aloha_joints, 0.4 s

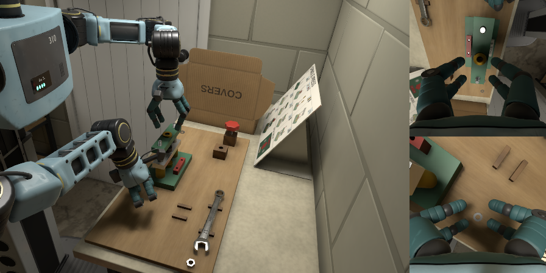R joints 65 50 -92 128 -133 72 -31, 397 -104 888, 31 15 -94, 42 -91 0, 30, tips 19 -23 109, 19 23 109, -19 23 109, -19 -23 109. L joints 85 31 -81 110 -94 96 -108, 421 56 1032, 5 -3 -100, -99 11 -5, 43, tips 19 29 131, 19 -29 131, -19 -29 131, -19 29 131. Torso joints 738. Base. Camera 563 -669 1443, -4 85 -52, 99 9 7
[1.492, 0.542, -1.405, 1.918, -1.638, 1.669, -1.885, 0.38, 0.019, 0.029, 0.131, 0.019, -0.029, 0.131, -0.019, -0.029, 0.131, -0.019, 0.029, 0.131, 1.140, 0.871, -1.613, 2.242, -2.328, 1.265, -0.538, 0.27, 0.019, -0.023, 0.109, 0.019, 0.023, 0.109, -0.019, 0.023, 0.109, -0.019, -0.023, 0.109, 0.738, 0.000, 0.000, 0.000]

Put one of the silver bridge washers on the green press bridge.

[1.357, 1.079, -1.317, 2.286, -1.929, 1.329, -1.398, 0.38, 0.019, 0.029, 0.131, 0.019, -0.029, 0.131, -0.019, -0.029, 0.131, -0.019, 0.029, 0.131, 1.140, 0.872, -1.613, 2.241, -2.325, 1.264, -0.540, 0.27, 0.019, -0.023, 0.110, 0.019, 0.024, 0.109, -0.019, 0.023, 0.109, -0.019, -0.023, 0.109, 0.738, 0.000, 0.000, 0.000]
